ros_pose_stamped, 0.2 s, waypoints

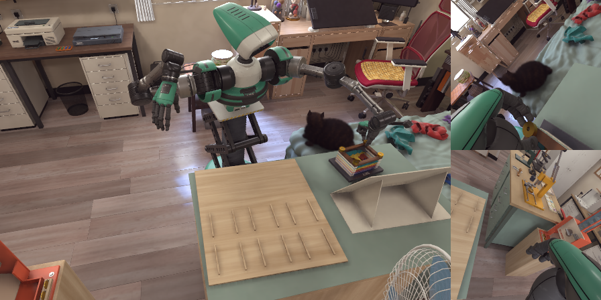R 327 -449 309, 0 0 -100, 76 -65 0, 96, tips 15 -12 123, 21 106 124, 4 106 125, -13 107 122, -28 104 102. L 583 376 102, 0 0 -100, 81 -58 0, 21, tips 15 -28 124, 24 -65 125, 6 -64 125, -10 -40 66, -21 -39 60. Base. Camera 1212 -638 925, -68 32 -66, 42 91 0
right_pose: {position: {x: 0.3270, y: -0.4492, z: 0.3087}, orientation: {x: -0.908, y: -0.418, z: 0.000, w: 0.001}}
right_gripper: {position: 0.0960}
right_thumb: {thumb_x: 0.0150, thumb_y: -0.0121, thumb_z: 0.1231}
right_index: {index_x: 0.0211, index_y: 0.1057, index_z: 0.1242}
right_middle: {middle_x: 0.0040, middle_y: 0.1063, middle_z: 0.1253}
right_ring: {ring_x: -0.0125, ring_y: 0.1067, ring_z: 0.1216}
right_little: {little_x: -0.0281, little_y: 0.1044, little_z: 0.1022}
left_pose: {position: {x: 0.5828, y: 0.3757, z: 0.1017}, orientation: {x: -0.889, y: -0.458, z: -0.002, w: 0.001}}
left_gripper: {position: 0.0215}
left_thumb: {thumb_x: 0.0150, thumb_y: -0.0280, thumb_z: 0.1241}
left_index: {index_x: 0.0240, index_y: -0.0646, index_z: 0.1254}
left_middle: {middle_x: 0.0065, middle_y: -0.0644, middle_z: 0.1255}
left_ring: {ring_x: -0.0100, ring_y: -0.0405, ring_z: 0.0658}
left_little: {little_x: -0.0215, little_y: -0.0390, little_z: 0.0595}
base: {forward: 0.0000, left: 0.0000, turn_left: 0.000}

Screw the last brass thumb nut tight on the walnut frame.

right_pose: {position: {x: 0.3269, y: -0.4492, z: 0.3084}, orientation: {x: -0.907, y: -0.422, z: 0.000, w: 0.000}}
right_thumb: {thumb_x: 0.0149, thumb_y: -0.0120, thumb_z: 0.1231}
right_middle: {middle_x: 0.0039, middle_y: 0.1063, middle_z: 0.1253}
left_pose: {position: {x: 0.5824, y: 0.3762, z: 0.1016}, orientation: {x: -0.959, y: -0.282, z: -0.002, w: 0.001}}
left_gripper: {position: 0.0037}
left_thumb: {thumb_x: 0.0150, thumb_y: -0.0320, thumb_z: 0.1242}
left_index: {index_x: 0.0239, index_y: -0.0611, index_z: 0.1253}
left_middle: {middle_x: 0.0065, middle_y: -0.0609, middle_z: 0.1254}
left_ring: {ring_x: -0.0100, ring_y: -0.0406, ring_z: 0.0657}
left_little: {little_x: -0.0211, little_y: -0.0391, little_z: 0.0587}
base: {forward: -0.0001, left: -0.0001, turn_left: 0.000}
